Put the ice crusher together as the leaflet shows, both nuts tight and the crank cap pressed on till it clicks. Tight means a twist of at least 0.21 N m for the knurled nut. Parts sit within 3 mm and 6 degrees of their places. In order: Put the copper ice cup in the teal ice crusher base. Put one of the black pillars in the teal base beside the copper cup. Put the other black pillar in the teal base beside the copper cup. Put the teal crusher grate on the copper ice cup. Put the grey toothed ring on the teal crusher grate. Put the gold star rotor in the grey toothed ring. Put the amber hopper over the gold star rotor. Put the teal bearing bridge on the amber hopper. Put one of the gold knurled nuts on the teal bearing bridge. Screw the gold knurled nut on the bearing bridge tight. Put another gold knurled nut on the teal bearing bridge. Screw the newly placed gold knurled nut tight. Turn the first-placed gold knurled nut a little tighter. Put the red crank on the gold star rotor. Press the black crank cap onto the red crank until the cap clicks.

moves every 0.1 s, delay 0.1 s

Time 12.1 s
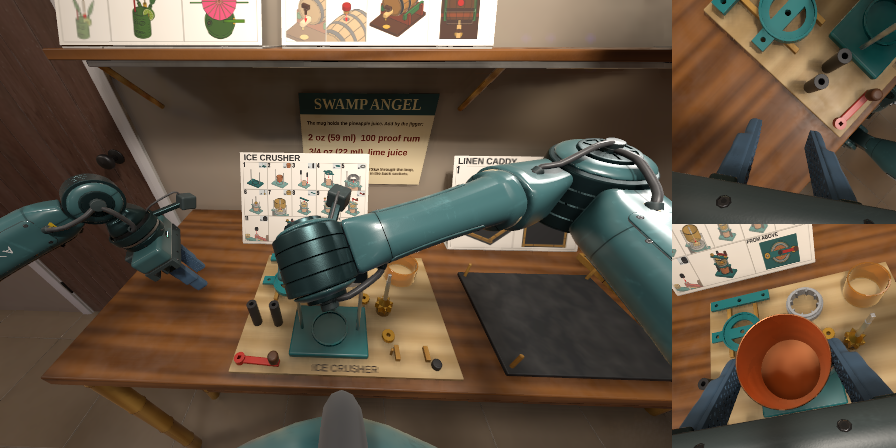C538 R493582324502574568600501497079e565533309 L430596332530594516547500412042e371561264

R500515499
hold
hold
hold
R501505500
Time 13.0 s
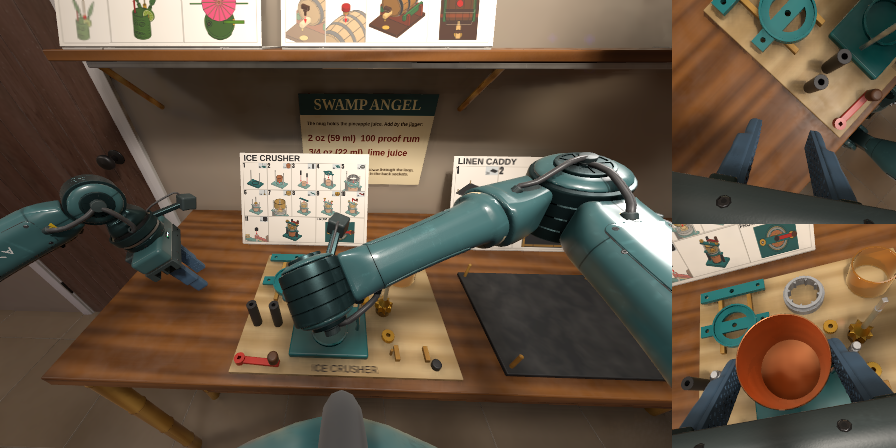C538 R493592324502574567600500497079e564537310 L430596332530594516547500412042e370561264

R501538500
R500537500e495519500
R500533499e496516500
R500524499e497511500
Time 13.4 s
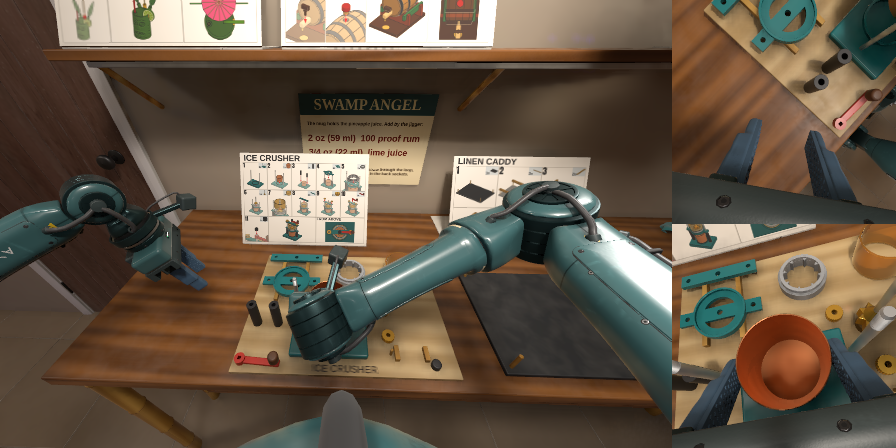C538 R493608325502574568600501497079e562546310 L429596332530594516547500412042e370561264

R500516500
R500510500
R500506500
R500503500
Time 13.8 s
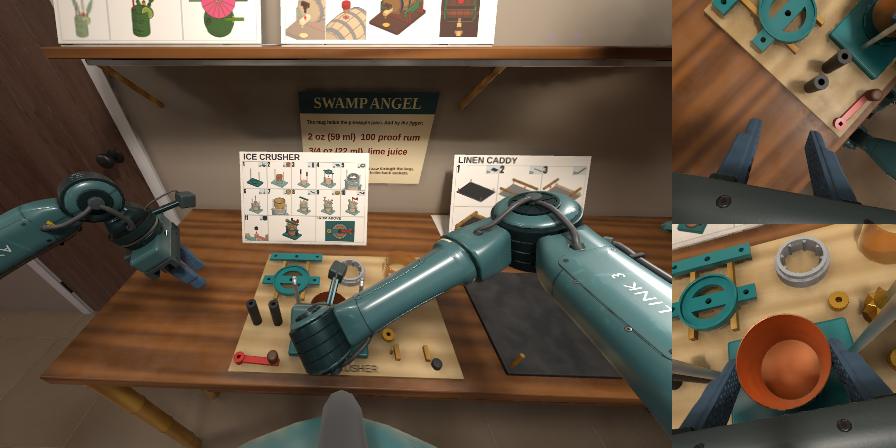C538 R493615324501574567600501497079e561549310 L429595332530594516547500412042e371561264

hold
hold
hold
R500501499
R500503499501500500500
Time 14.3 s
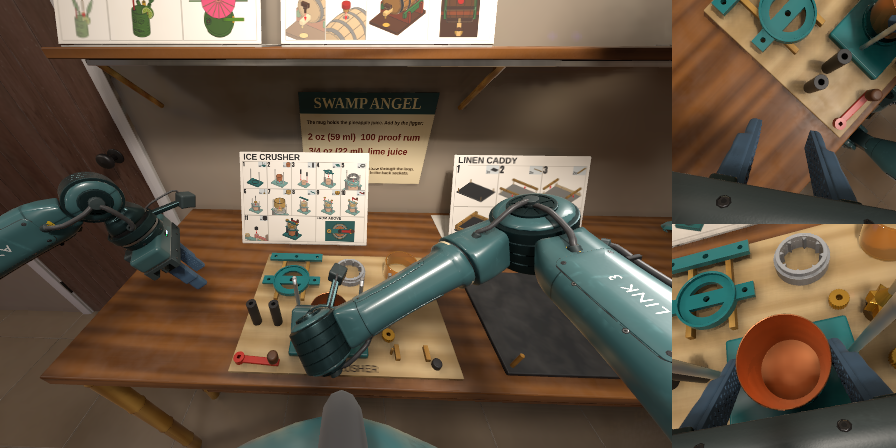C538 R493616324501574567600501497079e561550310 L430595332530594516547500412042e371561264

R500504499
R500503500
R500504500
R500504499
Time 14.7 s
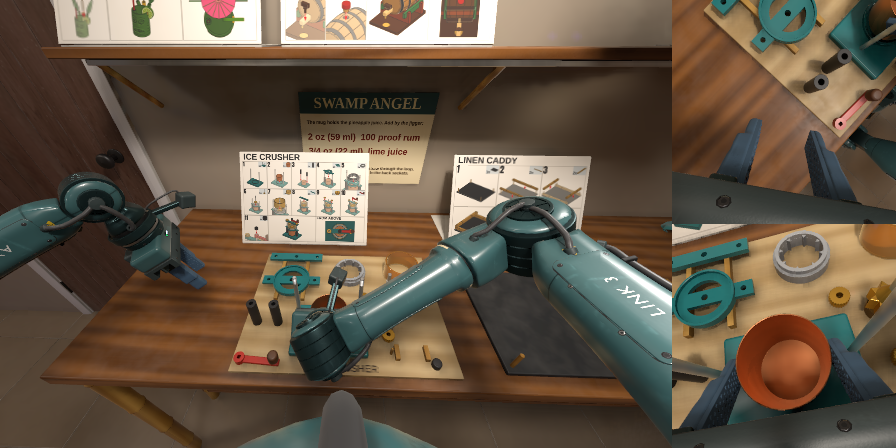C538 R493617324501573568600501497079e560551310 L430595332530594516547500412042e371561264

R500504499
hold
R500502500
R500502500
